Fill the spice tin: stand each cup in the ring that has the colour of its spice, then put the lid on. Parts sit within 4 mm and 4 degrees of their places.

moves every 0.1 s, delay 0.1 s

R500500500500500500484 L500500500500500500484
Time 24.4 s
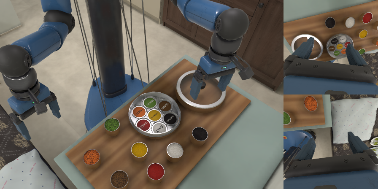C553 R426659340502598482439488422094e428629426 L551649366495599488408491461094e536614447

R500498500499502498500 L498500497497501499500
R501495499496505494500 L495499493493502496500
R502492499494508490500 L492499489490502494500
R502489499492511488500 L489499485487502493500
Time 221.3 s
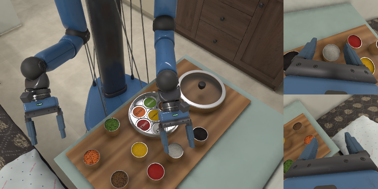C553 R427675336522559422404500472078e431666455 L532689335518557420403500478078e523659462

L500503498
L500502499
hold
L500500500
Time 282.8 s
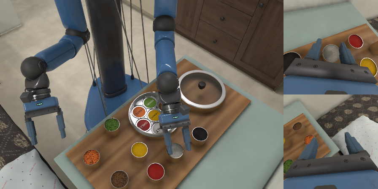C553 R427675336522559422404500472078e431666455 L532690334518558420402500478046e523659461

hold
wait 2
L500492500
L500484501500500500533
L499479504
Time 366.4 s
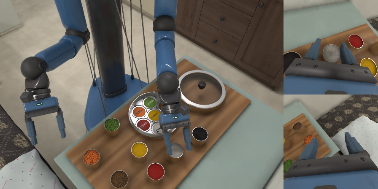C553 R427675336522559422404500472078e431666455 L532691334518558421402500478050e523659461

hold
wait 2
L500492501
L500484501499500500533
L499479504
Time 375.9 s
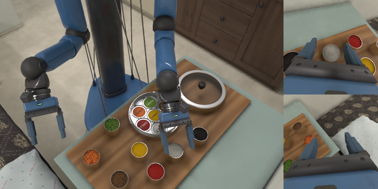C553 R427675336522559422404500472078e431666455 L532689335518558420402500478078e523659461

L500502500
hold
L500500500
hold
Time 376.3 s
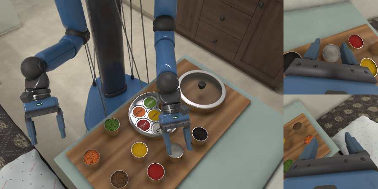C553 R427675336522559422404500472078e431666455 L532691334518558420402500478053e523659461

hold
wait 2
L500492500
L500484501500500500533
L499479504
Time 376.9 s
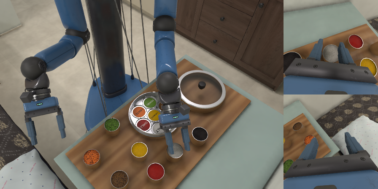C553 R427675336522559422404500472078e431666455 L532689334518558420402500478045e523659461

L498478508
L498489508
L499501507
L500504504
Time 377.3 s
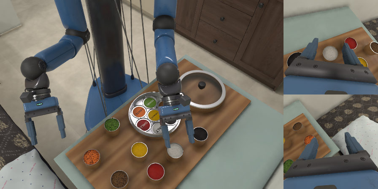C553 R427675336522559422404500472078e431666455 L531682337518558420402500478077e523659463

hold
hold
L501506497
L501513494
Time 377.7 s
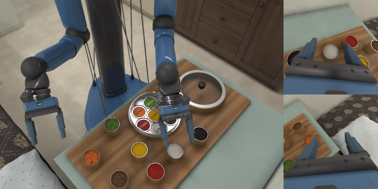C553 R427675336522559422404500472078e431666455 L531683338518558420402500478078e523660464

L501514493
L501512494
L501509496
L501506498500500500467
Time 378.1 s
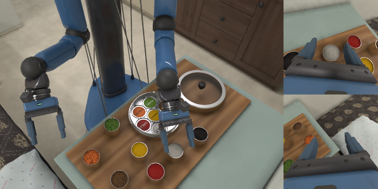C553 R427675336522559422404500472078e431666455 L532688335518558420402500478078e523659462

L500503499
L500502499
hold
hold
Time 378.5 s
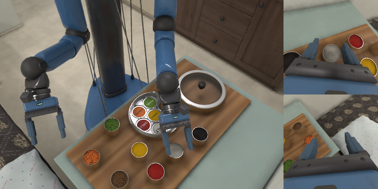C553 R427675336522559422404500472078e431666455 L532690334518558420402500478060e523659461

hold
hold
hold
L500492501
L500484501500500500533
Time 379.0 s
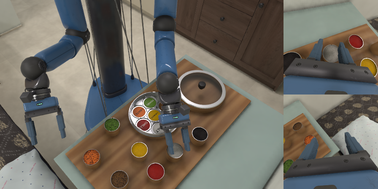C553 R427675336522559422404500472078e431666455 L532690334518558420402500478045e523659461

L499479504
L498478507
L498489508
L499501507
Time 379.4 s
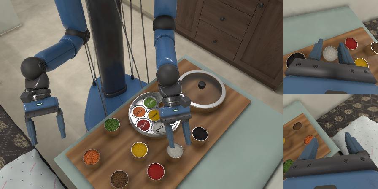C553 R427675336522559422404500472078e431666455 L531682336518558420402500478047e523659462

L500504504
L500502501
hold
hold
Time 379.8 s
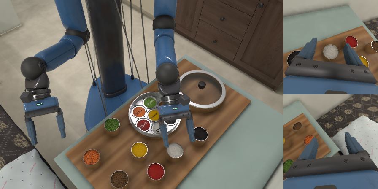C553 R427675336522559422404500472078e431666455 L531683338518558420402500478078e523660464

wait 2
L501506497
L501512494
L501514494
L501512495
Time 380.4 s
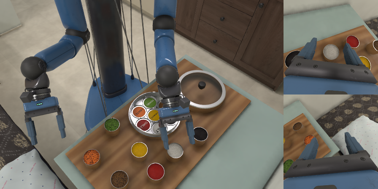C553 R427675336522559422404500472078e431666455 L531685337518558421402500478078e523659463

L501509496
L501506497500500501467
L500503498
L500502499500500500500
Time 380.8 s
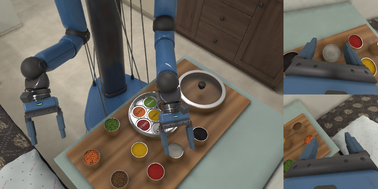C553 R427675336522559422404500472078e431666455 L532690335518558420402500478078e523659461

L500501500
hold
hold
hold
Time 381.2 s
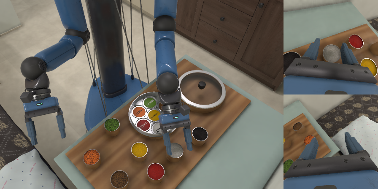C553 R427675336522559422404500472078e431666455 L532691334518558420402500478054e523659461

hold
hold
L500492500
L500484501500500500533
L499478505
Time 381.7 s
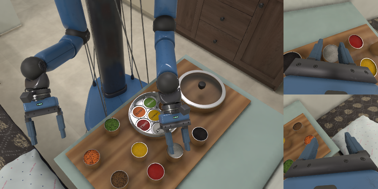C553 R427675336522559422404500472078e431666455 L532689334518558420402500478045e523659461

L498478508
L498489508
L499501506
L500504503
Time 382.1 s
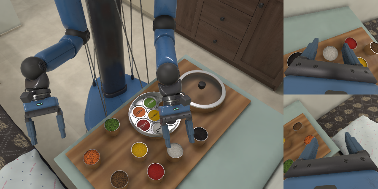C553 R427675336522559422404500472078e431666455 L531682337518558420402500478069e523659463

hold
L500501500
hold
L500501500
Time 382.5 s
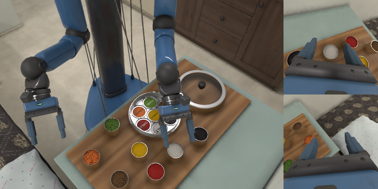C553 R427675336522559422404500472078e431666455 L531683338518558420402500478078e523660464

L500506497
L501511495
L501513494
L501513494
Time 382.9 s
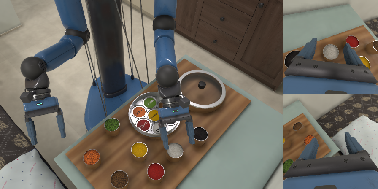C553 R427675336522559422404500472078e431666455 L531686337518558420402500478078e523659463

L501509496
L501506498500500500467
L500503499
L500502499
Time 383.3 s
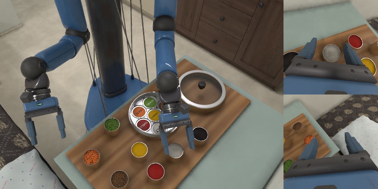C553 R427675336522559422404500472078e431666455 L532690335518558420402500478078e523659461

hold
hold
hold
hold
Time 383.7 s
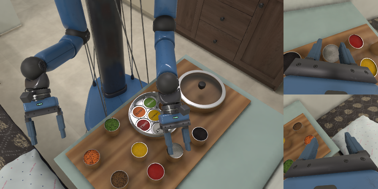C553 R427675336522559422404500472078e431666455 L532691334518558420402500478045e523659461

hold
hold
L500492501
L500484501500500500533
L499479504
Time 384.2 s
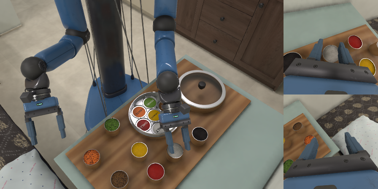C553 R427675336522559422404500472078e431666455 L532688335518558420402500478045e523659461

L498478507
L498489508
L499501506
L500504503
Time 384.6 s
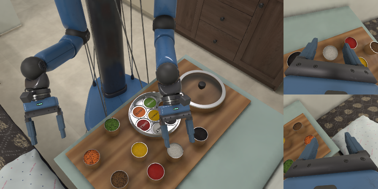C553 R427675336522559422404500472078e431666455 L531682337518558421402500478078e523659463

hold
hold
hold
L501506498
L501513495
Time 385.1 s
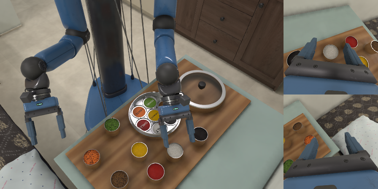C553 R427675336522559422404500472078e431666455 L531683338518558420402500478078e523660464

L501514494
L501512495
L501509496
L501506497500500500467
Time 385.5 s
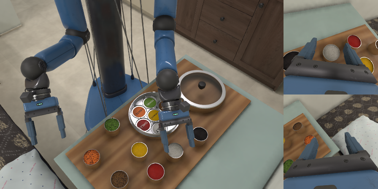C553 R427675336522559422404500472078e431666455 L532688335518558420402500478078e523659462

L500503499
L500502500
hold
L500500500
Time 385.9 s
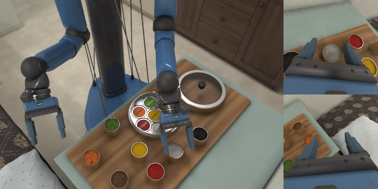C553 R427675336522559422404500472078e431666455 L532690335518558420402500478077e523659461

hold
hold
hold
hold
L500492500
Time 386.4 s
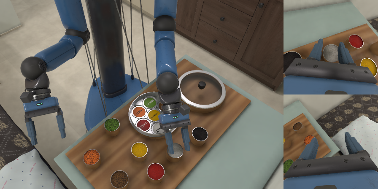C553 R427675336522559422404500472078e431666455 L532691335518558421402500478045e523659461

L500484501500500500533
L499479504
L498478507
L498489508
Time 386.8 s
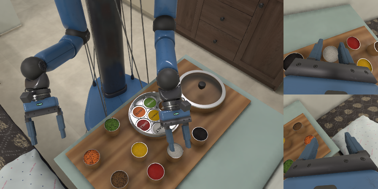C553 R427675336522559422404500472078e431666455 L532686335518558420403500478045e523659462

L499501506
L500504503
hold
hold
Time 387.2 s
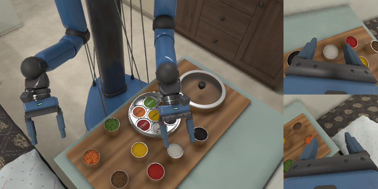C553 R427675336522559422404500472078e431666455 L531683338518558420402500478078e523660464

hold
L500506498
L501513495
L501514493
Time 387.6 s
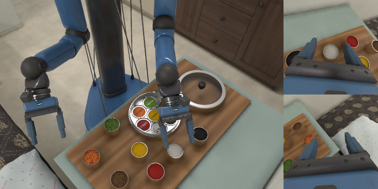C553 R427675336522559422404500472078e431666455 L531685337518558421403500478078e523660463

L501512494
L501509496
L501506498500500500467
L500503499
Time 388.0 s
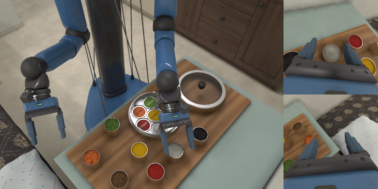C553 R427675336522559422404500472078e431666455 L532690335518558421402500478078e523659461

L500502500
L500501500
hold
hold
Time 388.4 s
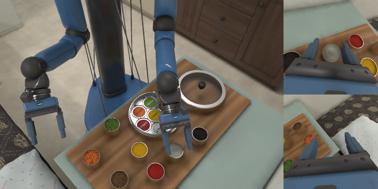C553 R427675336522559422404500472078e431666455 L532691335518558421403500478058e523659461

hold
hold
hold
L500492500
L499484501500500500533
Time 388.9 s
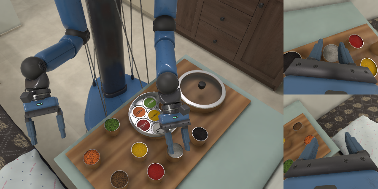C553 R427675336522559422404500472078e431666455 L532690335518558421402500478045e523659461

L499479504
L499478507
L499489508
L499501507
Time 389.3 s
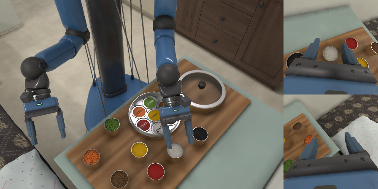C553 R427675336522559422404500472078e431666455 L531682337518558420402500478070e523659462

L499504503
hold
hold
hold
L501506498
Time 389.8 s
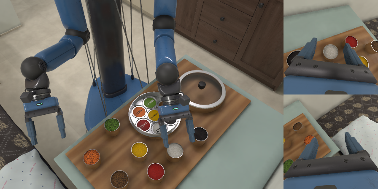C553 R427675336522559422404500472078e431666455 L531683338518558421402500478078e523660464

L502513495
L502514494
L501512494
L500509496
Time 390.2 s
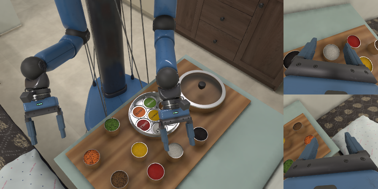C553 R427675336522559422404500472078e431666455 L532687336518558421403500478078e523659462

L500506498500500500467
L500503499
L500502499
hold
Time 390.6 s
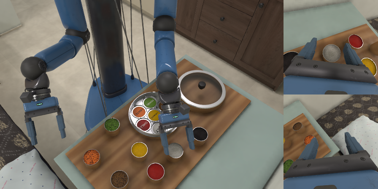C553 R427675336522559422404500472078e431666455 L532690335518558421403500478078e523659461

hold
hold
hold
hold
